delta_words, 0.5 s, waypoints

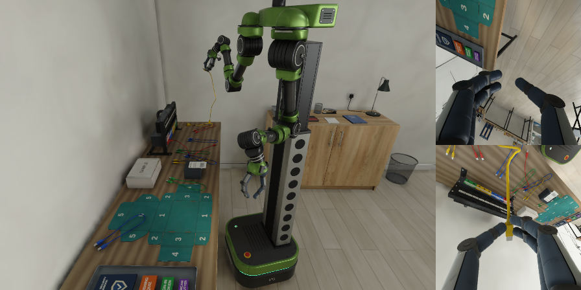R -89 334 1905, -40 86 -31, 61 0 -79, 6, tips 0 -11 145, 12 11 146, -12 13 147. L 137 656 799, -24 88 -41, 93 33 16, 22, tips 0 20 146, 12 -19 147, -12 -19 147. Base. Camera 1706, 0 46 89, 100 1 0

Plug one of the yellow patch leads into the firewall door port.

R up 3 near 5 tipaway 0 close 6t500514494i500489495m500487495 L down 2 near 4 tipaway 0 close 1t500500500i500500500m500500500 B491467500
